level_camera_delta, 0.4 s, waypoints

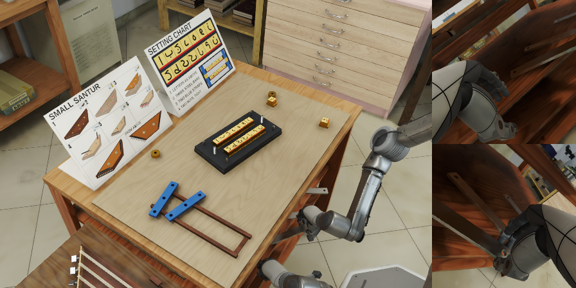R 344 1352 924, 3 99 13, -39 -11 91, 22, tips 16 34 133, 25 71 135, 6 71 135, -11 46 60. L 184 1339 711, -7 97 21, 63 21 -75, 47, tips 13 -19 134, 25 -82 135, 7 -82 135, -11 -43 71. Base. Camera 1843, 0 70 72, 100 0 0

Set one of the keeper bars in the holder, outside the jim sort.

R516497522507480503486t504536483i498481494m500481492r500499501 L513509554500502499501t500500500m500500500r500500501 B500500500
